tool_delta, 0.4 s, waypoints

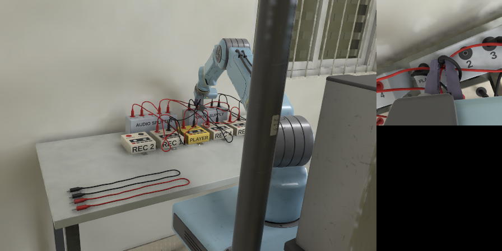R 59 400 1453, -19 78 59, 95 1 30, 9. Base. Camera 519, 2 33 94, 100 -5 0

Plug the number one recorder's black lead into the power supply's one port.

R507499496500503500491 B500500500
